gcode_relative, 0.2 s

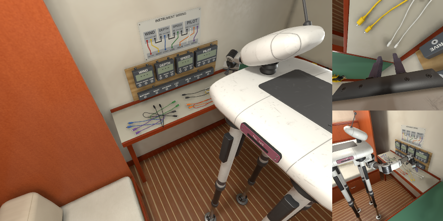R 717 -365 939, 34 -36 -87, 73 69 0, 30. Base. Camera -188 524 1705, 69 -24 -68, -42 -90 -11

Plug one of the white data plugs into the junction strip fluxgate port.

G91 G1 X39.4 Y-0.3 Z-26.1 A-0.1 B0.0 C-14.2 S24.0
